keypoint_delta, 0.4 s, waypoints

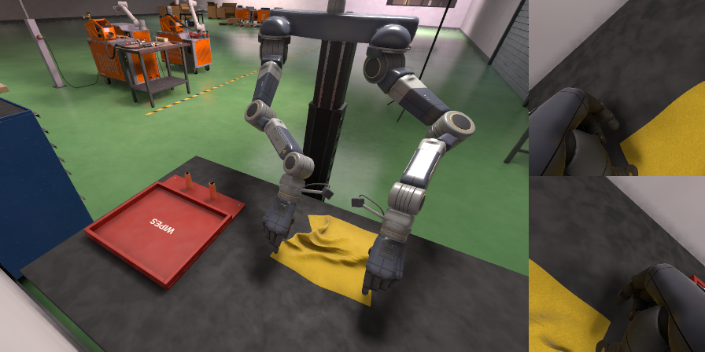R 66 594 472, 0 100 0, -49 0 -87, 30, tips 15 16 125, 15 78 126, 7 44 74, -9 40 66, -21 39 60. L 286 594 353, 0 100 0, 49 0 87, 31, tips 15 -15 124, 15 -78 126, 7 -44 74, -10 -40 66, -21 -39 59. Base. Camera 654, 2 59 80, 100 -3 0

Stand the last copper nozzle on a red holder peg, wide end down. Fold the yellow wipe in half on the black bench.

R500506499503500504498500497t500500500i500500500m500500500r500500499l500500499 L500505499497500497502501504t499500501i500500500m500500500r500500499l500500500 B500500500
